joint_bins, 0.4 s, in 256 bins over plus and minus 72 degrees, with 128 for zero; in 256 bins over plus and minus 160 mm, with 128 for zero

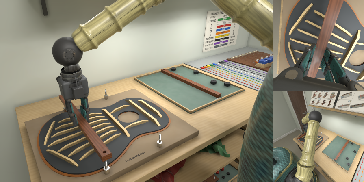R joints 129 -10 55 86 -41 -61 79, 646 296 106, 0 0 -100, -17 -99 0, 28. Torso joints 492. Base. Camera 63 554 501, 66 -60 -45, -68 -73 -2

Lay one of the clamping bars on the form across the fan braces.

127 127 127 128 128 129 128 0 128 128 128 128
